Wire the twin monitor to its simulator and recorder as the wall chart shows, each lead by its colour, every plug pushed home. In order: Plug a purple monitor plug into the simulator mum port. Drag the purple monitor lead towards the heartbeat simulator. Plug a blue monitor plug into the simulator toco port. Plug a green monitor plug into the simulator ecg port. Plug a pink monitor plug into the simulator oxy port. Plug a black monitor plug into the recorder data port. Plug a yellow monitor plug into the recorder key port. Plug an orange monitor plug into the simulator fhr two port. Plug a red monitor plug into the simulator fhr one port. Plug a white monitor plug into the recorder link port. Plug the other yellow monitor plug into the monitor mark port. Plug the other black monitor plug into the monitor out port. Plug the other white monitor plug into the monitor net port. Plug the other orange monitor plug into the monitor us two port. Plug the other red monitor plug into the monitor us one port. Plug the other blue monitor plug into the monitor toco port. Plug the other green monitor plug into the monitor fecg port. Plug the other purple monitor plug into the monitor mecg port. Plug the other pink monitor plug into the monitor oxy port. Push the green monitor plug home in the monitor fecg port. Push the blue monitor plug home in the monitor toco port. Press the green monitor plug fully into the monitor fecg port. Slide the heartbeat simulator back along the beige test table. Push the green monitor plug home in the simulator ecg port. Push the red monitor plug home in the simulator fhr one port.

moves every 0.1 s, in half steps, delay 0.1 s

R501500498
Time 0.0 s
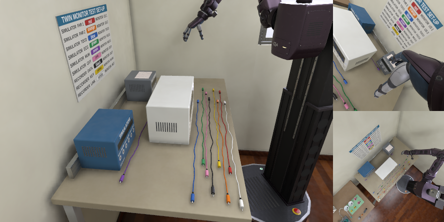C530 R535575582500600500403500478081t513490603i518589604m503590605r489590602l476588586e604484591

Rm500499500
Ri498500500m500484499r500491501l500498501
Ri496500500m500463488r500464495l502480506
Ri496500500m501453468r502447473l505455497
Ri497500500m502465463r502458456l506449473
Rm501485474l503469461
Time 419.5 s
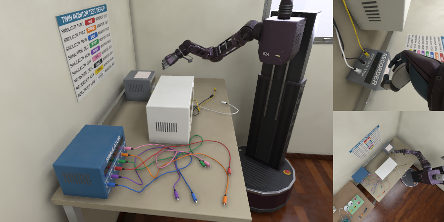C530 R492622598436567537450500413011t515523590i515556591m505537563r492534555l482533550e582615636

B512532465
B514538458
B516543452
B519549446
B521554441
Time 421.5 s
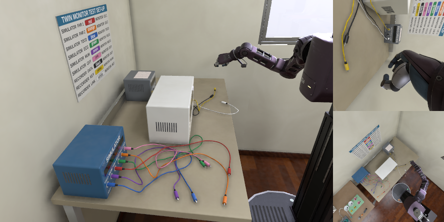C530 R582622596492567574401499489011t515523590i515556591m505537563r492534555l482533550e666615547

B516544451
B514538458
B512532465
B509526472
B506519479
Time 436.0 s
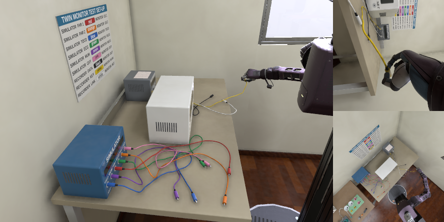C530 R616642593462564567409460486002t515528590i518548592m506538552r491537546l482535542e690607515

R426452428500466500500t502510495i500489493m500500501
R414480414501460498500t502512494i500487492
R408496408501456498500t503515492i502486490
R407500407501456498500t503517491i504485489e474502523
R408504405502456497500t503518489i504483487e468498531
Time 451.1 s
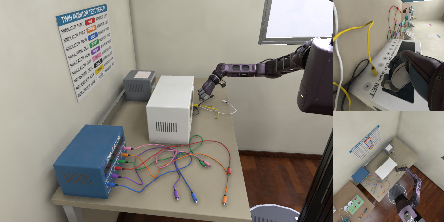C530 R537645533427568513485503401010t515524590i515555591m505536562r491534555l482533550e634608535

R503500502500506500500t499499500i499501500
R509500511500518500500
R517502522500532500500
R521504532502546501500
R525506537502554501500
R525504537500556503500
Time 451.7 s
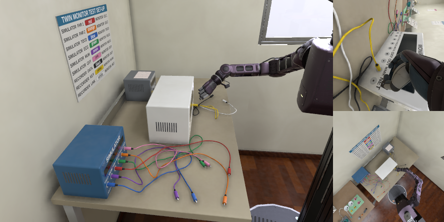C530 R541646540433567532460503408011t514523590i514556591m505536562r491533555l482532550e643605537

R523504536499554502500
R522504535499552502500
R521504537500554503500
R521504539500556503500
R522504542502558501500
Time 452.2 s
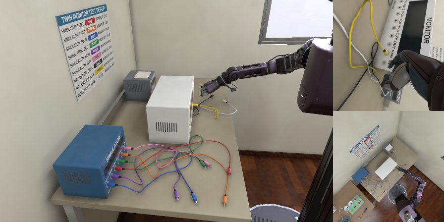C530 R547648551454567559422502437011t514523590i514556591m505536562r491533555l482532550e650608535

R522504542500558500500
R523504543500558500500
R523506543502556501500
R523506543503558500500
R522506542501558498500
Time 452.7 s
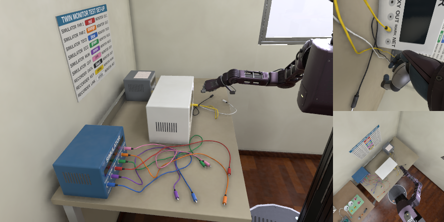C530 R554649563487566574402501482011t514523590i514556591m505536562r491533555l482532550e647622524

R519506543501556498500
R520506544500556500500
R522506545501556498500
R522506545501558498500
R520506541501556498500
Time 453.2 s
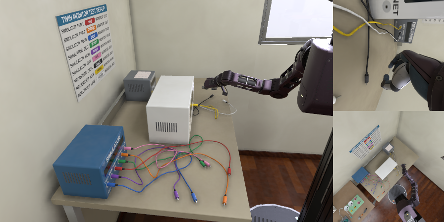C530 R561650575523566571405500531011t514523590i514556591m505536562r491533555l482532550e634629516

R519504538500552500500
R516504533500542500500
R513502524501532498500
R508502513501520498500
R504500505500510500500
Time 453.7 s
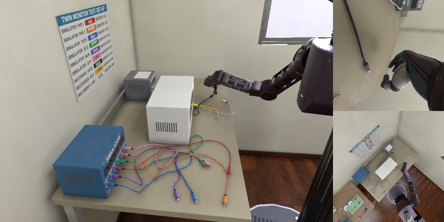C530 R566651584548566558423500564011t514523590i514556591m505536562r491533555l482532550e623627515

hold
hold
R499514494501496498500
R499530494501494498500
R499546494500492500500
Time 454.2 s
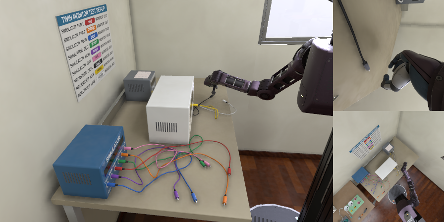C530 R566653584549565558424500565011t514523590i514556591m505536562r491533555l482532550e623628514

R499552494500490500500
R499550494
R501542496500496500500
R500534497
R501526496
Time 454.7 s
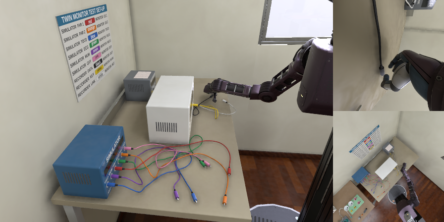C530 R565665583546565560420500560011t514523590i514556591m505536562r491533555l482532550e623630512

R500514497
hold
hold
Rt501505500i501495500
hold
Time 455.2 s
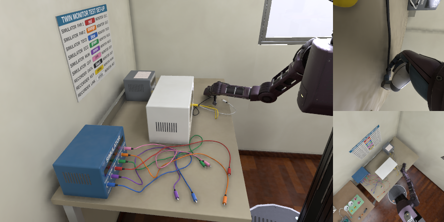C530 R565668583546565560420500560010t514523590i514555591m505536562r491533555l482532550e623630512

hold
Ri500495500
Ri500495500
Rt500501500
Rt501501499i501497498
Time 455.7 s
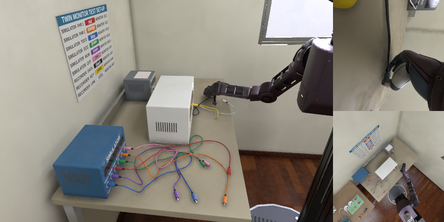C530 R565668583546565560420500560004t514527590i515550592m505536562r491533555l482532550e623630512

Rt501510495i502490494m500500498r500501498l501501498
Rt502517490i503484489m501500497r500500497
Rt503518490i504483489
R501496498t503519489i504482488m500500497r500500498l500500498
R501480498i504481488r500500498
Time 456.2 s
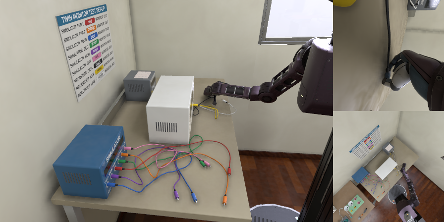C530 R565668583546566560420500560002t515528590i515549591m506536559r491534552l482533548e623630512

R502458497500498500500t503518489i504483489m500500497r500500498l500500498
R501436491498492499500t501513493i503487493r500500498l501501498
R503424485494482498500t500509495i502491495m500500497r500500498
R507436476487468498500t500510495r500501498l500501498
R509458467482454497500t500513493i502489493m500500498r500501498
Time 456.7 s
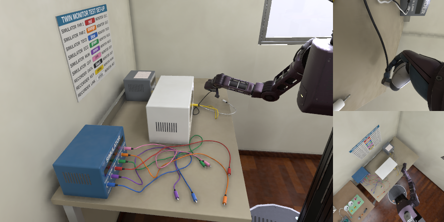C530 R566654580538568562413504549002t515528590i516549592m505536555r492534549l482534545e630629515

R511474461481448496500t501514492i503487492m500501498r500501498l500500498
R509480460481446496500t502516491i501485490l500501499
R509484460480446498500t503517490i500483488m500501499r500501499
R507486459478446497500t504519488i505481486
R507484459478446497500r500501499
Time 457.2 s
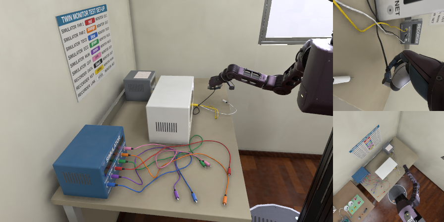C530 R567649570511578562401511503002t514528590i516549592m505538553r492535547l482535543e647623523

R506484457481444496500
R505488452482444497500
R501488444482444497500
R495490435486444495500
R489492426491444496500
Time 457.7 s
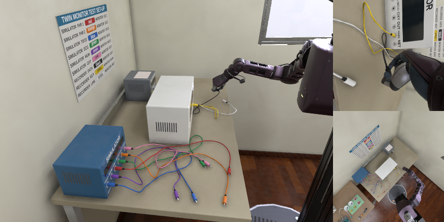C530 R567646557486586549412512454002t516529590i515548591m505538552r492536547l482536543e655612531

R483496410495442497500
R477498398500442497500
R469500399504444501500
R463504410508444506500
R458510428511446515500
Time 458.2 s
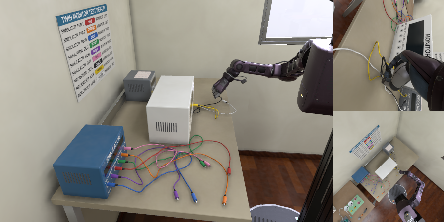C530 R560646533465585538446515417002t516529590i515548592m505538552r492536547l482536543e651612532

R453514445514448522500
R449518461515450528500
R445520473514454529500
R443530484511464525500
R444538492509474519500
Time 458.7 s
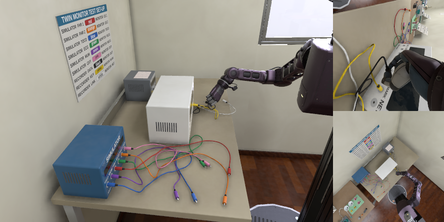C530 R546651523433570526480517404002t516529590i515548592m505538552r492536547l482536543e643618528

R455536498506486509500t500517490i504484489
R468530500t500519488i504482487
R483516500
Rt500515491i503486490l500500499
Rt500510495i502490493m500501499r500501499
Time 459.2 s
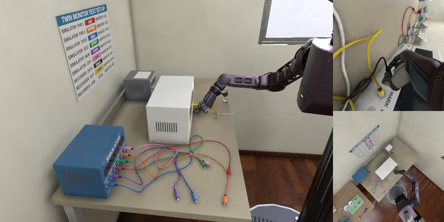C530 R538657523429567524485519403002t515529590i516548592m505538552r492536547l482536543e636621524

Rt500507496i501491494
hold
Ri502491495m500499501
hold
hold
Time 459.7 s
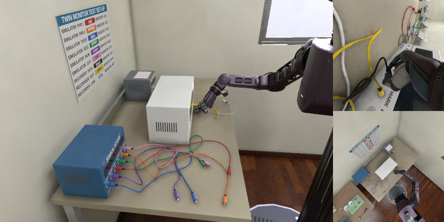C530 R538657523429567524485519403002t514528589i516548591m505538552r492537546l481536542e636621525

R500498500
hold
hold
hold
R502500497498500489500
R502500497496500478500
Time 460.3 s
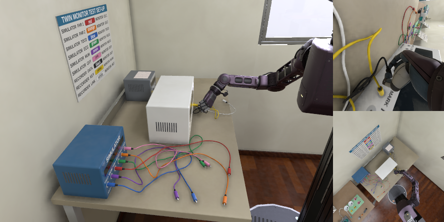C530 R539657523430567524485519403002t514528589i516548591m505538553r492537546l481536542e635621525

R500500497496502475500t502508497r500500501
R500502497496502478500
R501500496
R502498497501500496500
hold
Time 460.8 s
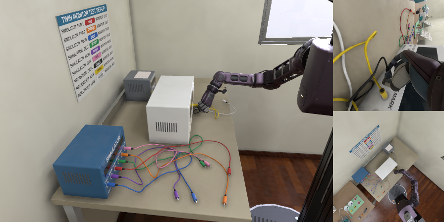C530 R539658523442578522488518402002t514528589i516548591m505538553r492537547l481536542e630619526

hold
R492496501
R482494504498502499500
R482498502
R487502498
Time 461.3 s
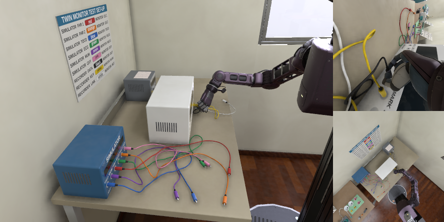C530 R537657524443579522487518403003t514528589i516548591m505538553r492537547l481536542e627618526

R490504493
R490502493
R490500497
R490496503t502510496i501491494
R490496503t501509497i501492495
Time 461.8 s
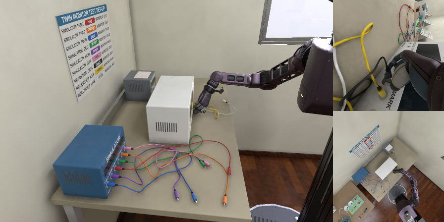C530 R535658523443579522487518403003t515528590i516548591m505538553r492537547l481536542e624619525

R490496503t501511496i502490494
Rt502512495i503488493
R494498501502500501500t501514493i503486491
Rt502516492i504484489
Rt502518490i504482487
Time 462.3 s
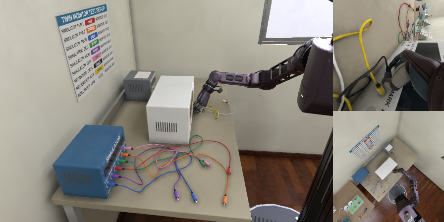C530 R533658524443579522487519403002t515529590i515549591m505538553r492537547l481536542e624618525

R497500500
R494500501
R493498503
R490498503
R488498504503500500500
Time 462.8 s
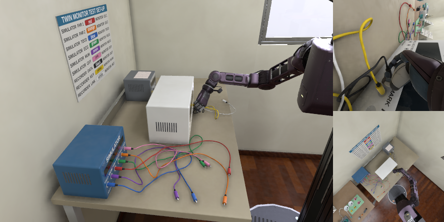C530 R533658524443579522487519403002t515529590i516549591m505538553r492537547l481536542e623618524

R488498504516500499500
R489498502524500497500
R488496504507502500500
R486496502486502502500
R486498502496502502500
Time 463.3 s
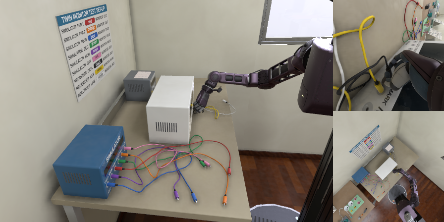C530 R533658524444578528488525404001t516530589i516549591m505538553r492537547l481536542e622618524

R486498502516500499500
R486496502504500501500
R486496502482500504500
R489496502481502506500
R494498501
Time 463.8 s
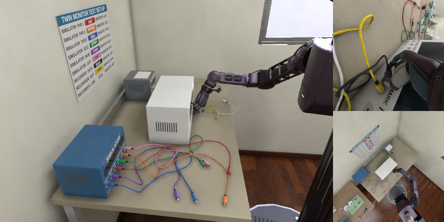C530 R532658524443579524488520403001t516530589i516549591m505538553r492537547l481536542e621618524

R498498499
R502498497498500499500
hold
R500498497500500500500
hold
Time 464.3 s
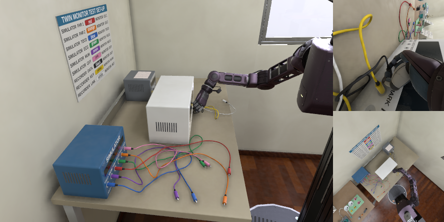C530 R532658524443579522487518403001t516530589i516549591m505538553r492537547l481536542e622618524

hold
Rt501509496i502490494
Rt500500499i500499500
R498498499t500498500i499502500
Rt499496501i497504500
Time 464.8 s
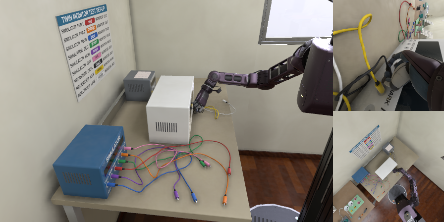C530 R532658524442579523487519403003t516528589i518549592m505538553r492537547l481536542e622618524

hold
hold
R501500498t500501499
hold
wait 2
R501498498500500503500
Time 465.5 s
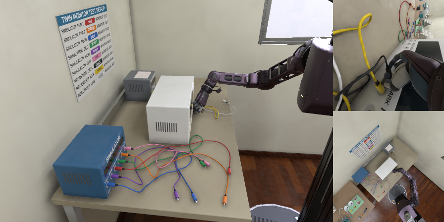C530 R532658524442579523487519403006t516527589i516553592m505538553r492537547l481536542e622618524

R502498497501500508500
R505496496503498517500t500499501i499501500m500500502r500500501l500500501
R505494496505498521500m500499504r500498503
R504496498505498521500m500499504
R504498498503500517500t499499501m500500505r500497503l500499503
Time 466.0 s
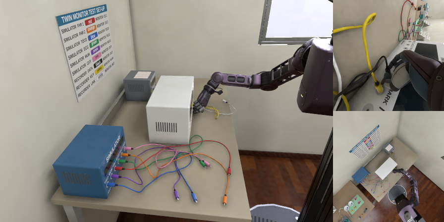C530 R532657524432570524486519403007t516526590i515554592m505537556r492535549l481536543e627620524

R504498498502500511500i500501500m500500505r500498503l501498505
R501498498m500500504r500498503l501499503
Rt500499500m500500503r500500502
Rr500500502l500499503
hold
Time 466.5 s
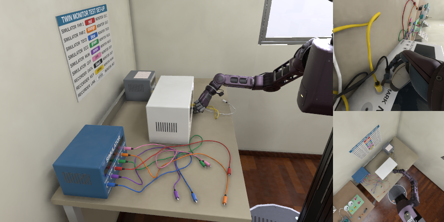C530 R532657524429566524485519403008t515525590i515555592m505537562r492533553l482534547e630621524

Rt500505500i500495500r500501502
hold
Rt500504500i501495500
Ri500500499
Rt500501499i501496498
Rt501508494i502488493m500500498r500500498l501500498
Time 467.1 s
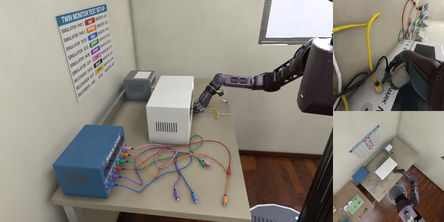C530 R532657524429566524485519403003t515528590i515551592m505537562r492534555l482533550e630621524

Rt502515490i504482489m500500497
Rt502517489i504482488r500500497
Rt502519489i504481488m500500497l500500498
Rr500500498
Ri504481487m500500497r500500498l500500498
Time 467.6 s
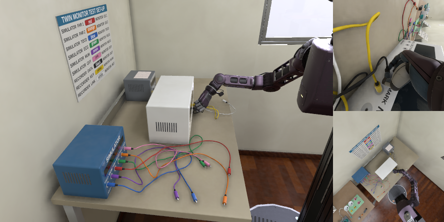C530 R532657524429566524485519403002t515529590i515549592m505537558r492534552l482533547e629621524

Rr500500498l501501498
hold
R498500499m500500498r499500498l500500498
R494500501
R492498501
R488498504m500501498r500501499l500501499
R487498505508500499500
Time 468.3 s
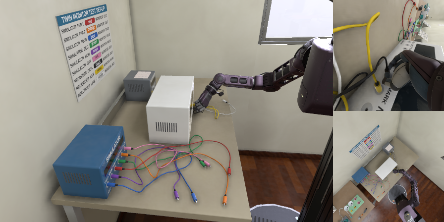C530 R532657524429566524485519403002t515529590i516550592m505537554r491533549l482533544e629621524

R488500504522500496500
R488500504535500495500
R488500504538500495500
R488498504t503519488r500501499l500501499
R489498505493502503500
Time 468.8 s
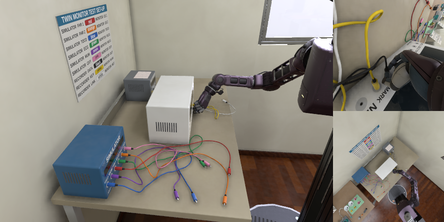C530 R532656524431562538487541410002t516529590i516549592m505538553r492534548l482534543e628620524

R488498506471502506500
R487500508464500506500
R485500507
R484500506507502500500
R484502506513502499500
